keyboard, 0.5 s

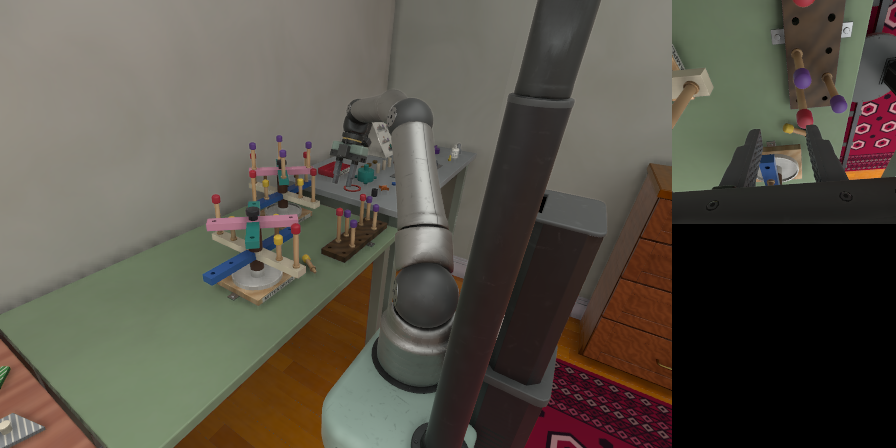R 35 408 1089, -20 93 -30, 83 0 -56, 40. Base. Camera 618, 2 46 89, 100 -4 0

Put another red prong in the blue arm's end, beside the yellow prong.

> d70 f34 w60 i15 l10
